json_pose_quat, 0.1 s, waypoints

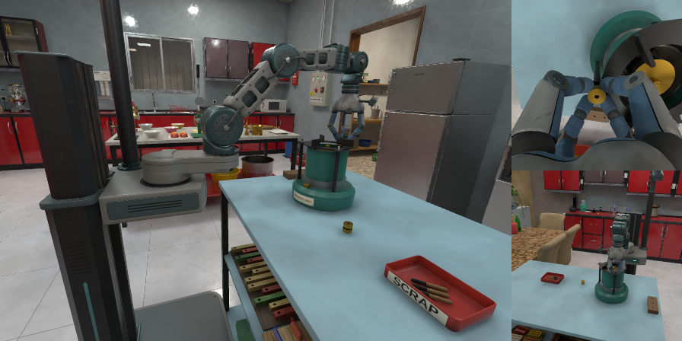R 700 -13 233, 0 0 -100, -83 55 0, 20, tips 0 -19 156, 19 0 157, 0 20 156, -20 0 157. Base. Camera 72 -758 374, 33 90 -29, 94 -34 2
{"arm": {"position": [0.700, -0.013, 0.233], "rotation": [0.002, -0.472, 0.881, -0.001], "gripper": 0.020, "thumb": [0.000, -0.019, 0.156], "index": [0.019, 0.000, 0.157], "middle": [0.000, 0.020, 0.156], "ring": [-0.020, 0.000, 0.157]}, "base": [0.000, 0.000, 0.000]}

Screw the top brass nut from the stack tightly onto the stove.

{"arm": {"rotation": [0.002, -0.386, 0.923, -0.001], "gripper": 0.006, "thumb": [0.000, -0.009, 0.152], "index": [-0.001, 0.001, 0.146], "middle": [0.000, 0.001, 0.146], "ring": [0.001, 0.001, 0.146]}}
